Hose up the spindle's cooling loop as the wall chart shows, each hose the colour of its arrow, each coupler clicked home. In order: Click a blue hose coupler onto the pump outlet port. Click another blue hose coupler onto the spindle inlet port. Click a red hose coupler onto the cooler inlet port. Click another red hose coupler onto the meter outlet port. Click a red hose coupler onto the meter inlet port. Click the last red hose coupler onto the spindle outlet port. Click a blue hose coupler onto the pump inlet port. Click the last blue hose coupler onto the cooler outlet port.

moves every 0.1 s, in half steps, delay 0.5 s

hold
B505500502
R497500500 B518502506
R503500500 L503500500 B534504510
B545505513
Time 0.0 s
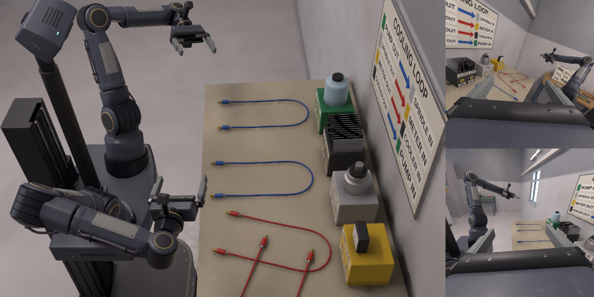C546 R459756470515507599598487486110e378733433 L465756609538507408411474462110e380728623

B545504513
B536503511
B520502507
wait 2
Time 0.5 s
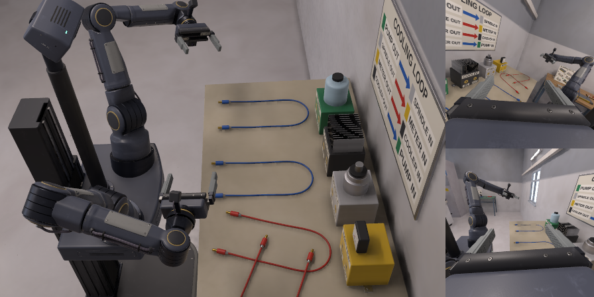C546 R469756472513507599598486488110e386732434 L472756611540507409412474460110e386727624

hold
hold
hold
hold
hold
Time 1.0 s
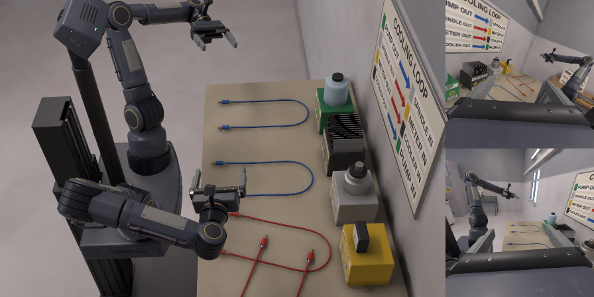C546 R483756476510507599599486491110e404732435 L483756614542507410413474458110e397728625

L494508488509506502460
L490518477516514505460
L487526468525520506460
L485530464530522507460
L483532460530524507460
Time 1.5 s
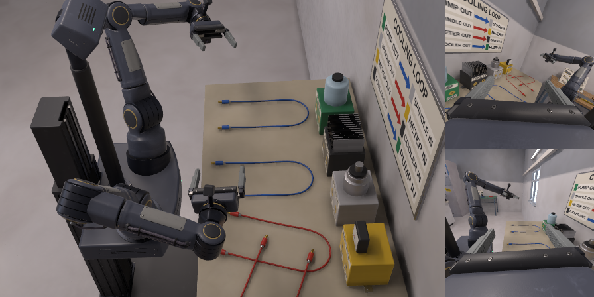C546 R484756476510507599599487491110e404733435 L483756614542507410413474457110e398727625

L483532460530526507460
L484534461529528504469
L486536462528530503500
L488540463526530502500
L490540463524532498500
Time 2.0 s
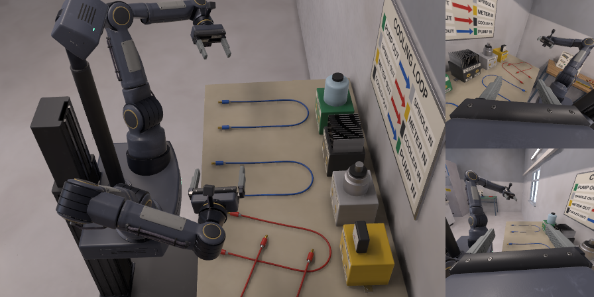C546 R484756476510507599599487491110e404733435 L481762607528526408409477466069e399726623

L490542463522534497500
L492542464521534496500
L492544467519536494500
L494544468516536495500
L496546469515536494500
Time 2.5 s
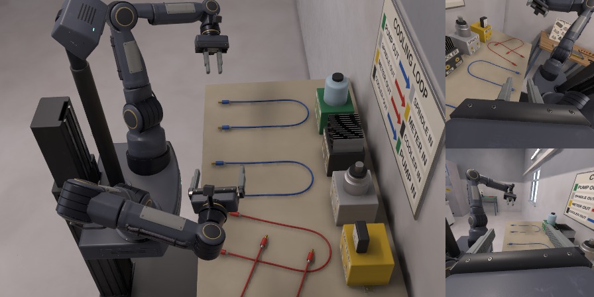C546 R484756476510507599599487491110e404733435 L477771597504549413403480485030e404724620

L497544470513536492500
L499544472512538491500
L499544472510538493500
L500546473510538493500
L500544473509538492500e549500452
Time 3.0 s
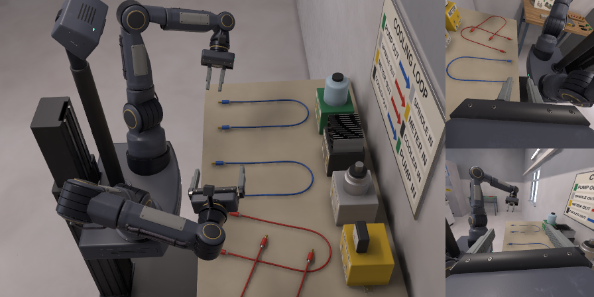C546 R484756476510507599599487491110e404732435 L476783588480563425402485513030e416720612

L502544474506540492500e549504452
L502544474505540494500
L502544477504540495500
L504544478502538494500
L506544479499538494500
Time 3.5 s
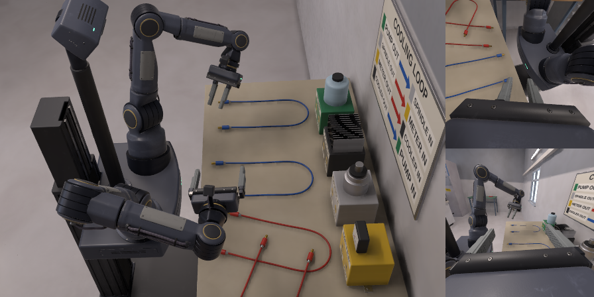C546 R484756475510507599599487491110e404732435 L476795581462572442411488544030e428719601

L506542479499538494500
L506542479498540496500
L507542480496540495500
L508542483495540496500
L508542483495538496500
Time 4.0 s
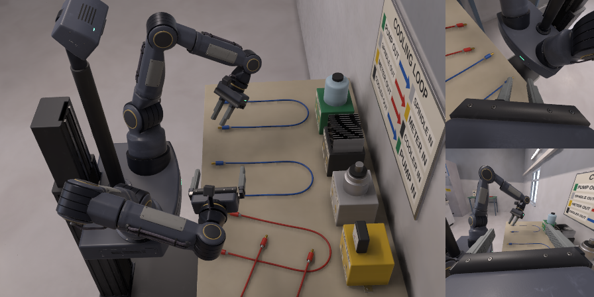C546 R484756475510507599599487491110e404733435 L478806574448576460431491572030e441721590

L509544482497540498500
L510542483497540498500
L510542483495538496500
L509540484495536496500e526522465
L507532488497530498500e520520467
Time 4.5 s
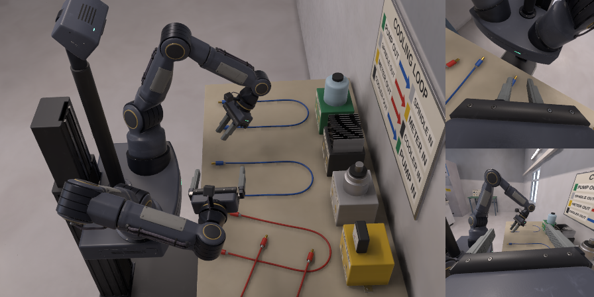C546 R484756475510507599599487491110e404732435 L480818569439576478461495592030e451726581

L504522491497520498500
L501510496498510499500
hold
hold
hold
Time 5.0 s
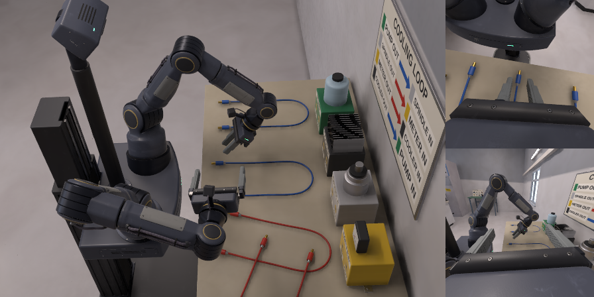C546 R484756475510507599599487491110e404732435 L483829564437577497494499600030e460732572

hold
hold
L496498505
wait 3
L488524503
L476548505
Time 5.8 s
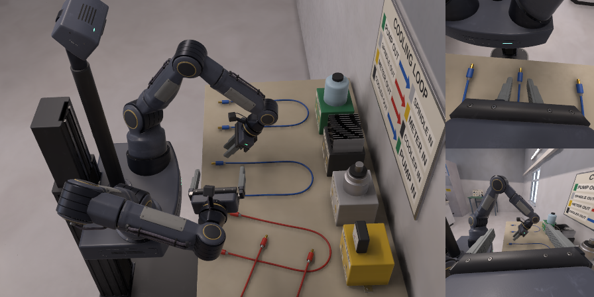C546 R484756475510507599599487491110e404733435 L483831563437578501501500600030e462734570

L472556504
L475550504
L480542503498500499500
L483536502
L489522502
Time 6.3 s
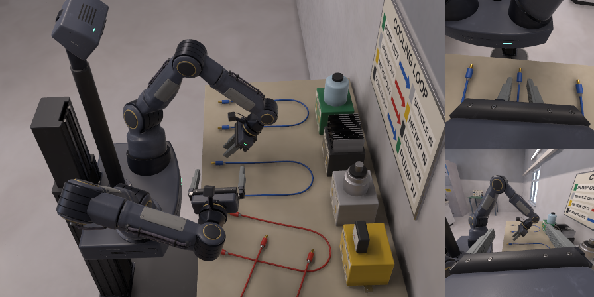C546 R484756475510507599599487491110e404733435 L483832563437578501501500600030e462734570

hold
hold
L499498502500500500470
hold
hold
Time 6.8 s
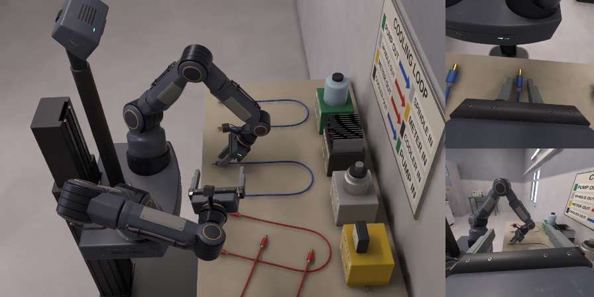C546 R484756475510507599599487491110e404733435 L477845564437578500501500600030e466737568

hold
hold
hold
hold
hold
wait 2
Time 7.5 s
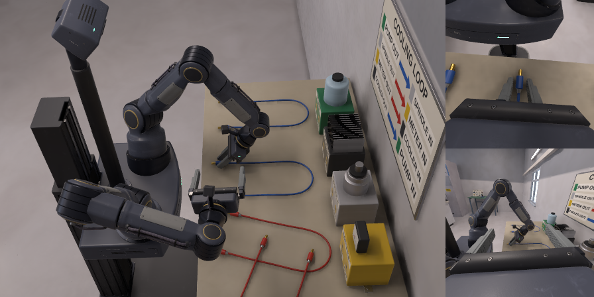C546 R484756475510507599599487491110e404733435 L477846564437578500501500600021e466738568

L505470504
L512444504500504500500
L516442509500516500500
L512460514503530502500
L511476518503538502500e494500481
L511484518503540502500
L510488520503540502500
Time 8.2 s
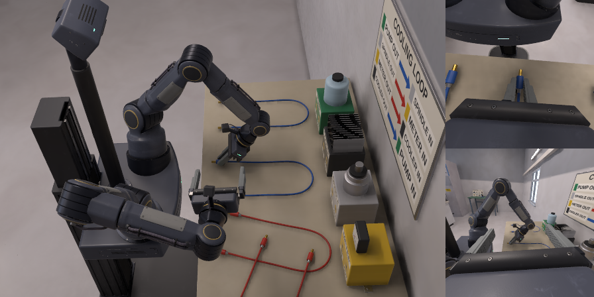C546 R484756475510507599599487491110e404733435 L477842564437578501501500600014e466737568

L513488520503540502500
L513488520503538502500
L513488520502538504500
L513488520502540504500
L514488518503540502500
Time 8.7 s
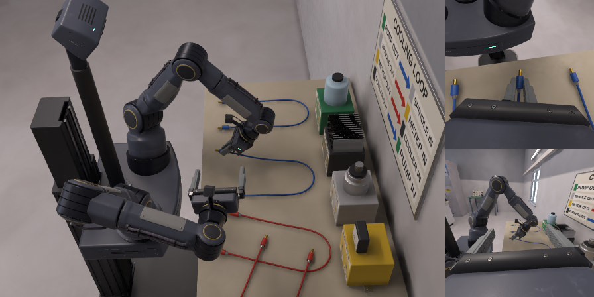C546 R484756475510507599599487491110e404732435 L481834567439576520529498596014e462734567

L512488517502540501500
L512488517502538501500
L514488518503540502500
L516488519503540502500
L517490518502538501500
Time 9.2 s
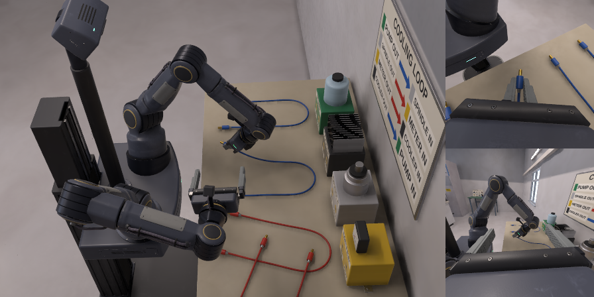C546 R484756475510507599599487491110e404732435 L485831572447574542561498580014e461734564

L520490517502540501500e482490494
L520490517503540502500
L520490517502538501500
L520490517502538501500
L521490518502540501500
